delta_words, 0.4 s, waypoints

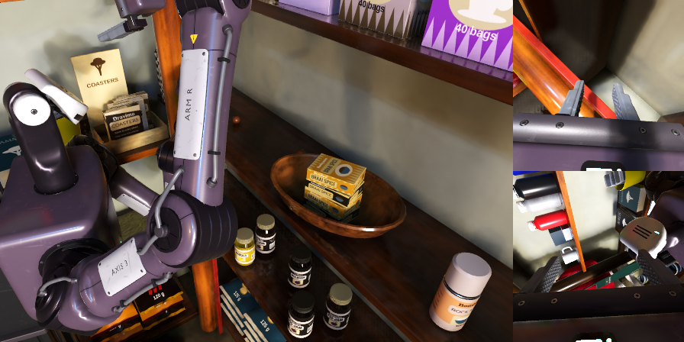R -241 111 603, -78 41 48, 26 90 -34, 110. L -133 349 967, 13 -48 87, 56 76 33, 40. Camera 616, 0 58 81, 100 0 0

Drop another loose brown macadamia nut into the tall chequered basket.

R right 0 L right 98 down 68 away 44 tipnear 15 cw 19 tipright 6
